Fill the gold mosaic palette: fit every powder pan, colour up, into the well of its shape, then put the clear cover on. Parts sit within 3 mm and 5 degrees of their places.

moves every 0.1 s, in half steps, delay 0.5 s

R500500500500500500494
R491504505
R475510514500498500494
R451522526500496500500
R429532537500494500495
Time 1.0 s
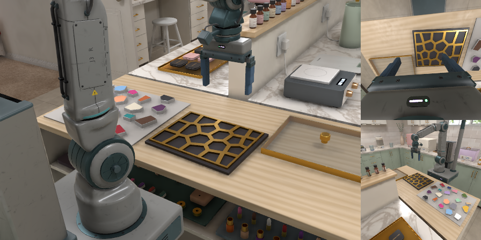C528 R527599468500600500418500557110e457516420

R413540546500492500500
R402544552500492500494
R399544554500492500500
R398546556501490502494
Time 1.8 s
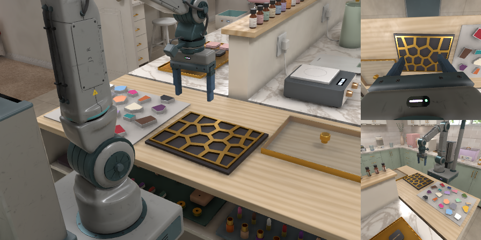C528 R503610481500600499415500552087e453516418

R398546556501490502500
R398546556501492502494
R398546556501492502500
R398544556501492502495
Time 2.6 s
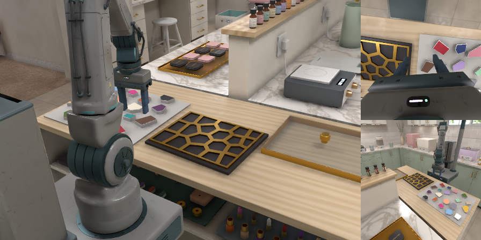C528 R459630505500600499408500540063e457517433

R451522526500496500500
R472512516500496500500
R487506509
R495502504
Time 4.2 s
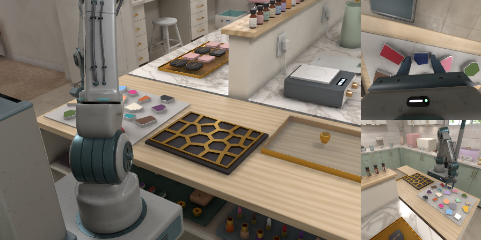C528 R428650522500600499405500531052e456529466

R502484499
R503470497
R516464491500494500500
R535466486500488500500
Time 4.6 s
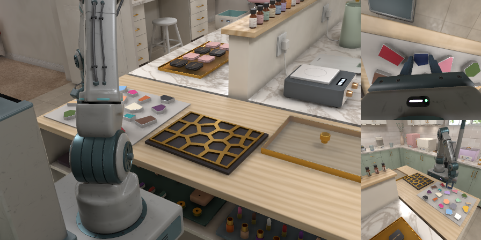C528 R428651522499600500405500531041e456530467

R563474475500480500500
R585484464500470500500
R601492456500464500500
R607496453499462498500
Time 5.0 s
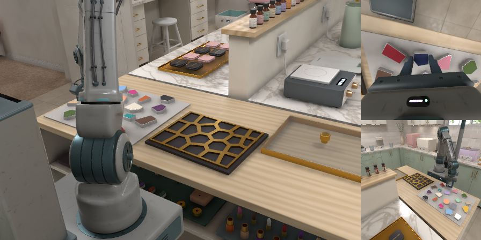C528 R428647522499600500405499530041e456528464

R612498452499462498500
R612500452499462498500
R612500452500462497500
R609500452500460497500
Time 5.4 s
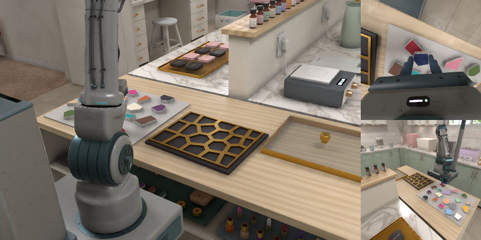C528 R443642516499600500401499512041e461524455

R609500452500460500500
R610500453500462500500
R610500453499462498500
R612500452499460498500
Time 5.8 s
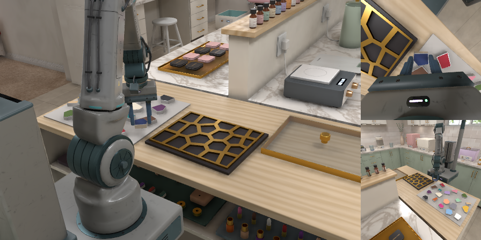C528 R467642505499600500401499483041e466521444

R612500452499460498500
R610500453499462498500e544508481
R606502455500462500500e548510483
R601504456500464500500e548512485
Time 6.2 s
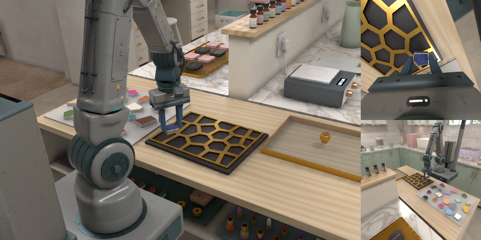C528 R491642494499600500410499456041e470519437

R585506464500470497500
R566508473500476497500
R543506482500484500500
R526506488500492500500
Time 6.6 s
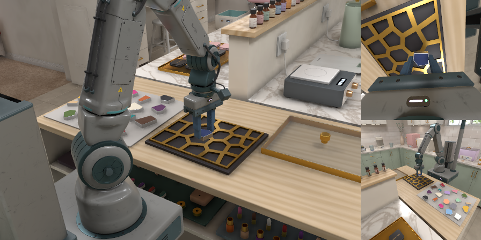C528 R515642483499600499427499431041e478521433

R512504495
hold
hold
R500498500500498500500
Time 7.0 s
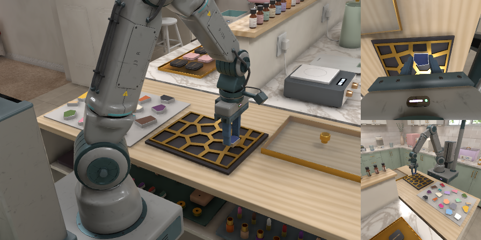C528 R532643476499600499443499418041e487523431

hold
R500500500
R500502500
R499512498
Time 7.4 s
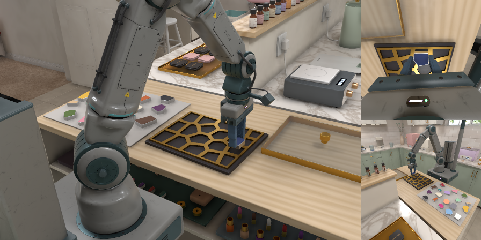C528 R534644475499600499445499416041e490524430

R497520497
R499520498
R500516500
R500512500
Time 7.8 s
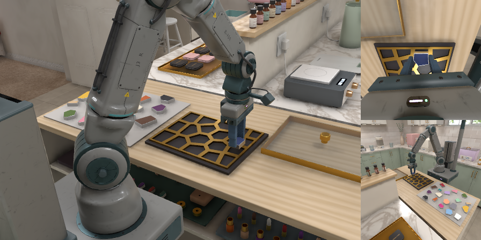C528 R535644475499600499446499416041e490524430

R500510500
R500508500
hold
hold
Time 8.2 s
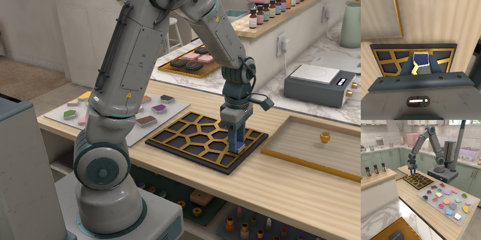C528 R534648475499600499446499416041e492525431

R500500500500500500510
R500500500500500500504
R500498500
R500484500
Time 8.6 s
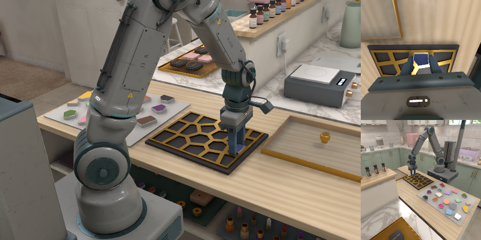C528 R534649475499600499446499416041e493526432

R497470503500500500504
R485470510500502500500
R470478520500504500504
R449486538500506500500
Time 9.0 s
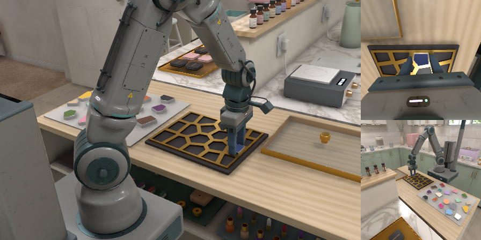C528 R534649475499600499446499416045e493526432

R429492553500508500504
R416496561500510500500
R411498565500512500504
R408498568500512500500
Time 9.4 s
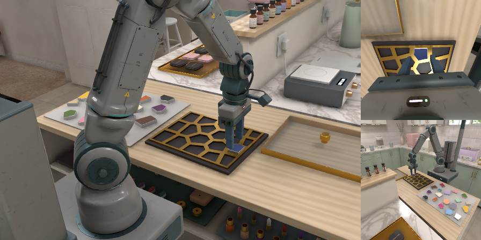C528 R531644477499600499444499417053e488524431

R409500569500512500504
R409500569501512502500
R408500568501512502504
R407500566500512500500
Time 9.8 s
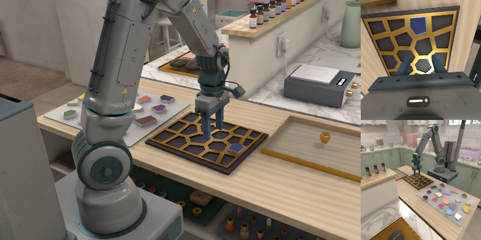C528 R514642490500600499438499421061e482522436

R408500568500512500504
R411504565501512502500
R418508562501510502504
R431512551500508500500
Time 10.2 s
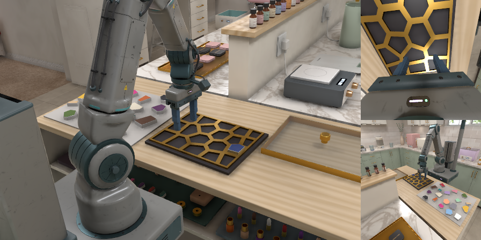C528 R496642503500600499432499427069e479523442

R446516541500506500500
R462514527501506502500
R479510515
R491506508
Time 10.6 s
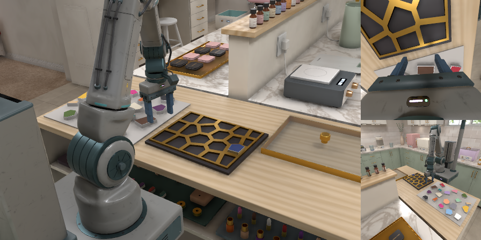C528 R477643518500600499426499433077e475525451

hold
hold
hold
R500508500
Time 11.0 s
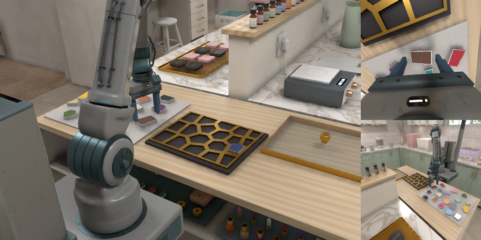C528 R466646526500600499423499437077e473529460

R500516500
R502518499
R502516499
R500512500
R500506500500502500460
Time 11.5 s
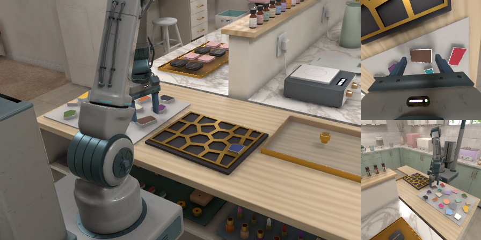C528 R466647527500600499423499437077e473529462

R500502500500502500460
R500500500500500500460
R500500500500498500490
R500498500500500500490
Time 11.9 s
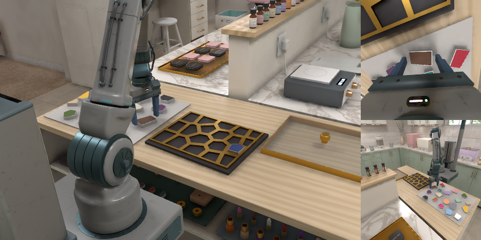C528 R466650527500600499423499437077e474530464

R500484500500500500490
R502470499500502500500
R503466495500510500500
R505472493500522500500
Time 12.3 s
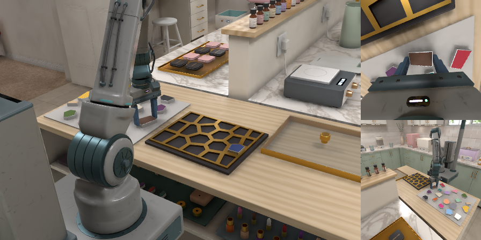C528 R466651527500600499422499437061e474531464

R508480488500538500500
R509486482500552500500
R512492480500562500500
R515498477499566498500
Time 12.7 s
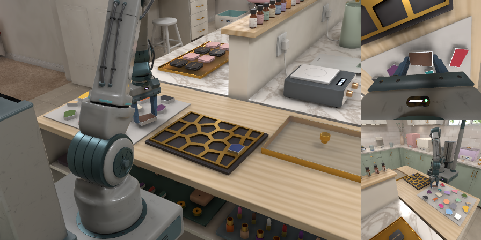C528 R466648527500600499422499437061e473530462

R515500477500568500500
R513500476500568500500
R513498476500568500500
R512500477500570500500
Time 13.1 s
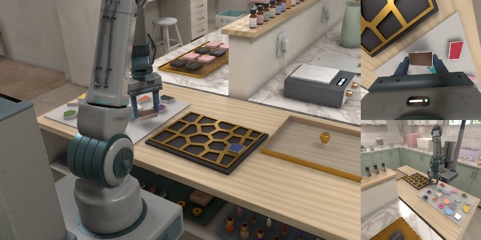C528 R467643524500600500408500461061e471527458

R515500477500570500500
R515500477500568500500
R515498477500568500500
R512498477500568500500
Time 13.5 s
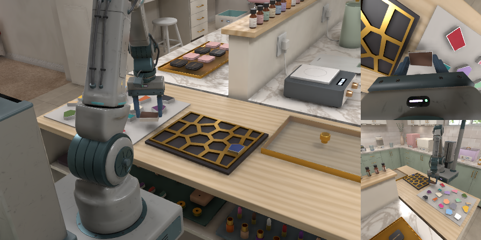C528 R470643519500600500401500511061e467524454

R513500476499568498500
R515500477500568500500
R515500477500568500500
R515500477500570500500
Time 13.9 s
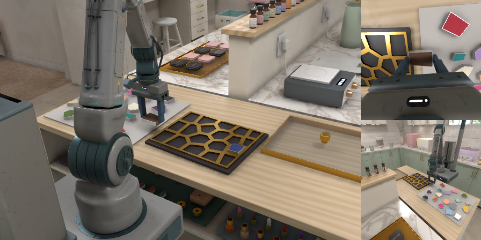C528 R473643514500600500420500560061e465523451

R512500477500570500500
R513500478500568500500
R513502478500566500500
R513504478500562500500
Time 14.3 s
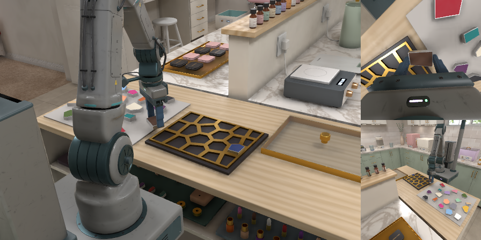C528 R476643509500600500461501592061e463522448

R511506482502552499500
R508508485499542498500
R505508490499528498500
R503506495500516500500
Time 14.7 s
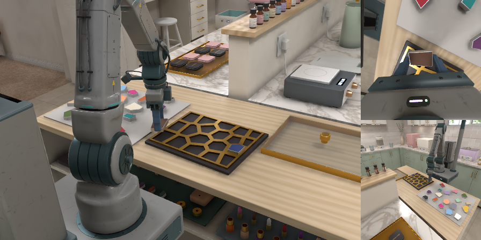C528 R479643504500600499513500599061e461521445

hold
R502500499500502500500
R500500500
hold
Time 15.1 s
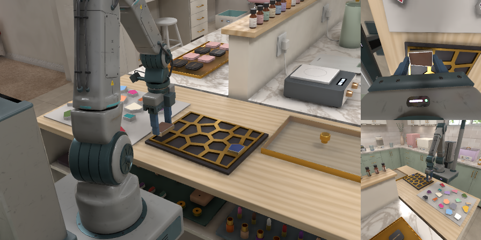C528 R481644500501600499551500586061e461520444

hold
R500506500
R500514500500502500500
R500516500
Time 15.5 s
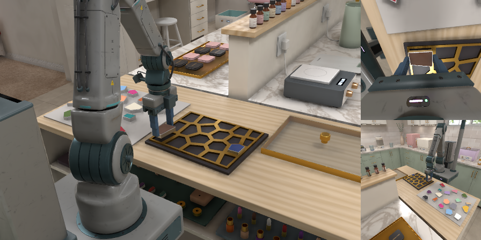C528 R482645499501600499558500582061e461520444

R500512500
R500510500
R500510500
R500506500
hold
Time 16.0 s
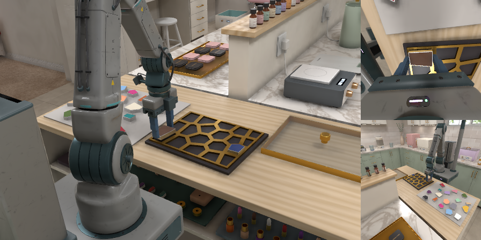C528 R482647499501600499559500581061e461521445

hold
R500500500500500500510
R500500500500500500504
hold
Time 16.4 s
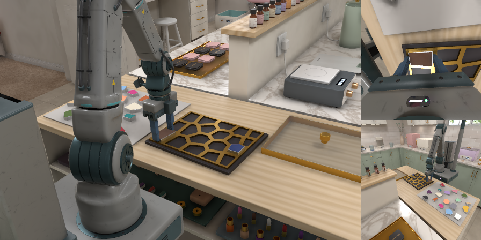C528 R482649499501600499559500581061e462521448

hold
R502492499
R502478499
R492470506500498500500
R477474517500494500500
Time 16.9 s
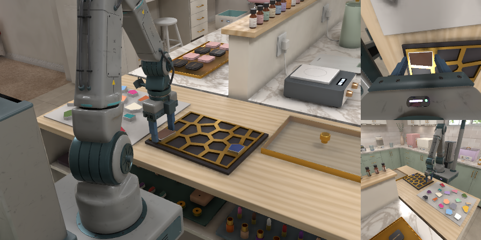C528 R482649499501600499559500581070e462521448

R456482535500488500500
R436488554500482500500
R419494569500478500500
R410498577501476502500
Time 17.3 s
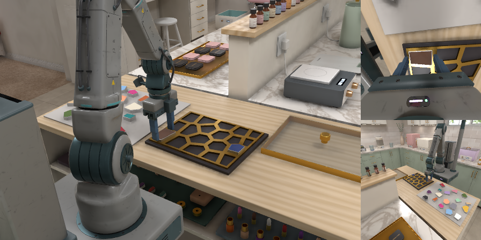C528 R482647499501600499559500581065e461521446

R404498579500474503500
R404498579500474503500
R406502578500474500500
R409506575501476502500
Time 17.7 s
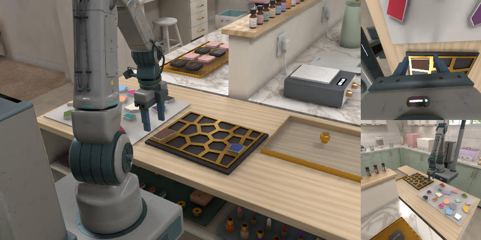C528 R473643506501600499551500586065e459521446

R418510567501478502500e483532557
R436514554501482502500
R454514539501488502500
R468514524501492502500
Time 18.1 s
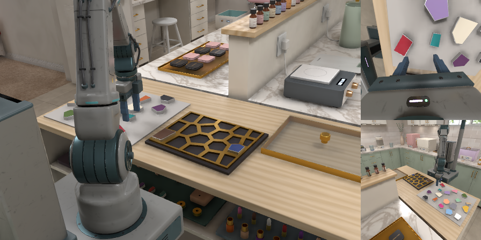C528 R450642526500600499532501595065e453527461

R485508513
R497504505500498500500
hold
hold
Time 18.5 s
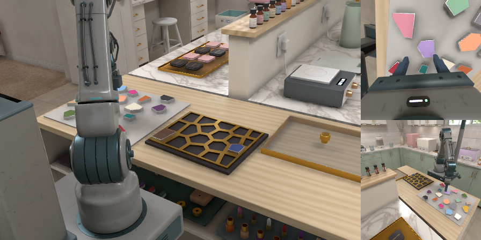C528 R435644539500600499518501598065e450532470

hold
R500508500
R501516502
R501520502
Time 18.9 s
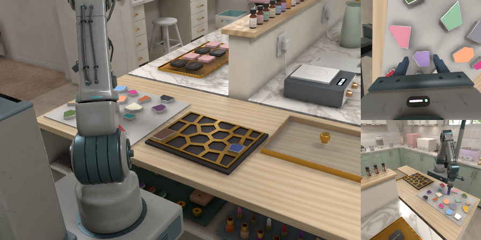C528 R431647542500600499514501599065e448535474

R500516500
R499510498
R500506500500500500460
R500502500500500500460
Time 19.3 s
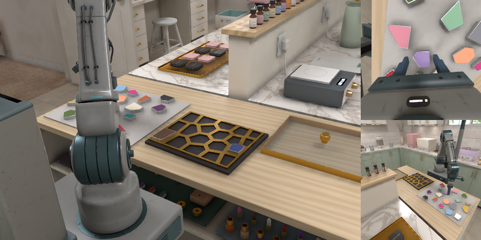C528 R431648542500600499514501599065e448535474

R500500500500500500460
R500500500501500502490
R500496500501500502490
R502484499500500500490
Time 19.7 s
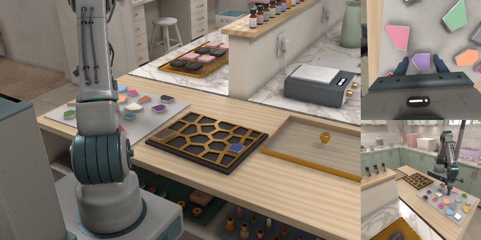C528 R431651543500600499514501599065e448536476

R503470497
R511466491502490499500
R523472481500478500500
R540480466500462500500
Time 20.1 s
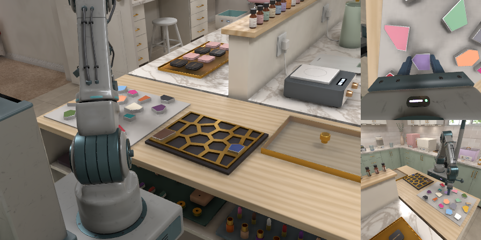C528 R431651543499600500514500599049e448536476

R556486455500446500500
R564492446499436498500
R569496442499432498500
R570498440500432500500
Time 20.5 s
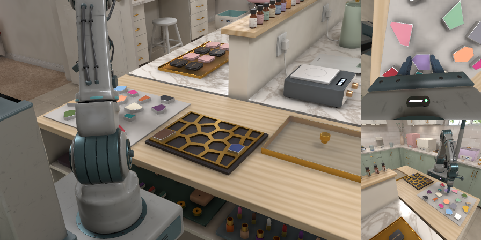C528 R433645541500600500508500600049e449534473

R573500441500432500500
R573500441499430498500
R571500442499430498500
R570500440500430500500
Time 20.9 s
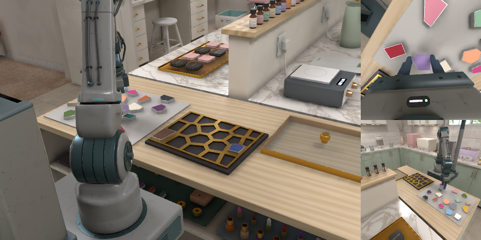C528 R445643531500600500467500594049e456529465

R570500440500430500500
R570500440499430498500
R570500440499430498500
R573500441499430498500
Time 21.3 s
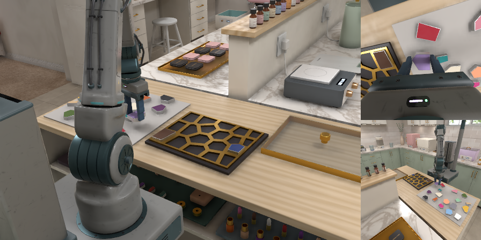C528 R460643518500600500424500565049e463524454

R573498441499430498500
R570498440499430498500
R570500440500430500500
R570502443500432500500
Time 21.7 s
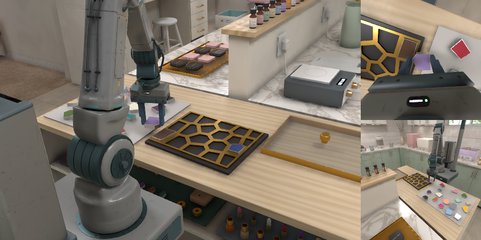C528 R475643504500600500402500517049e467521444

R564504446499436498500
R553506455499444498500
R543508464499456498500
R529508475499472498500
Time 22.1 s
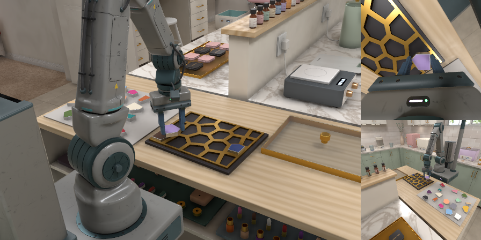C528 R491642491500600500406500465049e468519436

R517506486500484500500
R508504494500492500500
hold
hold
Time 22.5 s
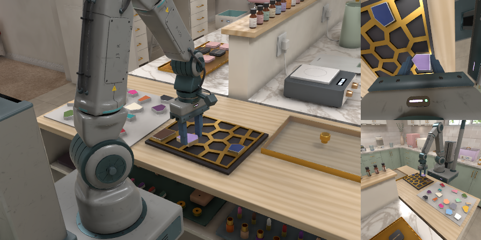C528 R504644480500600500431500428049e470519432

hold
R500506500
R501514502500498500500
R501516502
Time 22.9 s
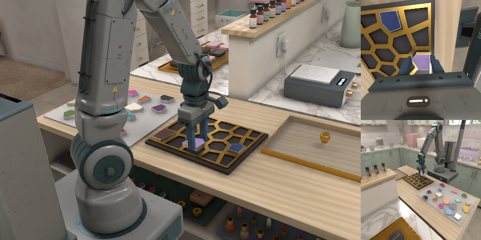C528 R507645477500600499439499421049e472519432

R500512500
R500510500e516504500
R500510500
R500506500
hold
